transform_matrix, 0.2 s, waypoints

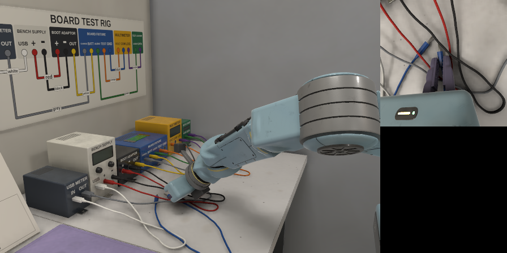R 651 103 15, 69 -15 -71, -21 -98 1, 9. Base. Camera 279 797 393, 42 -88 -24, -90 -43 0
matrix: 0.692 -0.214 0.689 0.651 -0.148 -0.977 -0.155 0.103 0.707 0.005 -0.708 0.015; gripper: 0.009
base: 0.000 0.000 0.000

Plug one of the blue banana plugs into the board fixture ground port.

matrix: 0.695 -0.205 0.689 0.648 -0.141 -0.979 -0.148 0.108 0.705 0.006 -0.709 0.020; gripper: 0.000
